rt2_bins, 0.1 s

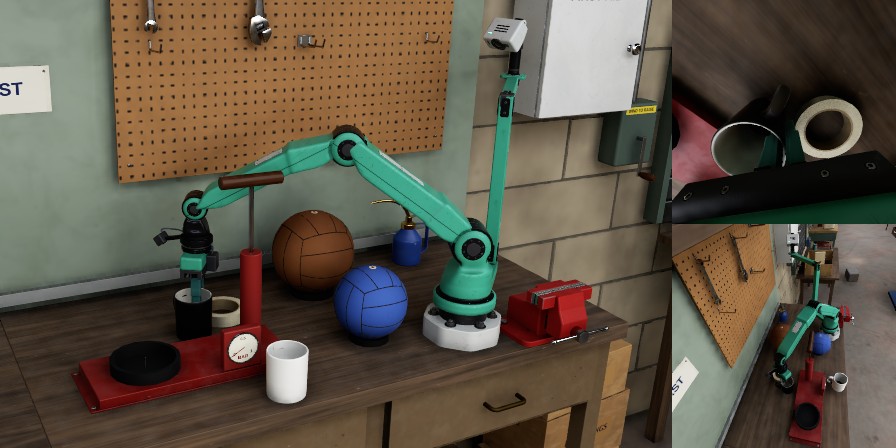R 557 179 67, 0 0 -100, 20 -98 0, 6. Camera -168 1727 845, 25 -91 -33, -96 -27 4

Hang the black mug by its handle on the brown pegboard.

0 128 128 128 128 128 128 255
